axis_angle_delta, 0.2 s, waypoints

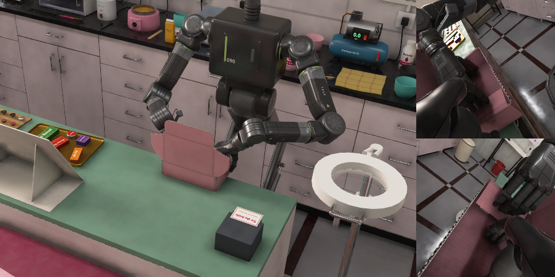R 450 -28 817, 1 0 -100, -1 100 0, 75, tips 15 4 124, 21 94 125, 4 93 125, -12 95 121, -28 95 107. L 426 102 856, 1 -1 -100, 0 100 -1, 49, tips 15 -16 124, 21 -79 125, 4 -81 125, -13 -78 122, -28 -79 109. Camera 1909 685 2005, -77 -34 -54, -43 90 5

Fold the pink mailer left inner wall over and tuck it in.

right position: -0.2 -0.3 -1.0; rotation: -0.57 0.82 0.00 0.7; gripper: 7.8; thumb: 0.0 -0.3 0.1; index: 0.0 -0.1 0.0; middle: 0.1 0.1 0.1; ring: 0.0 0.0 0.0; little: 0.0 0.0 0.0
left position: 0.1 0.4 -1.4; rotation: 0.92 0.37 -0.07 0.2; gripper: 2.5; thumb: 0.0 -1.6 -0.3; index: 0.0 0.9 -0.1; middle: 0.0 0.6 -0.1; ring: 0.0 0.2 0.0; little: 0.0 0.2 0.0
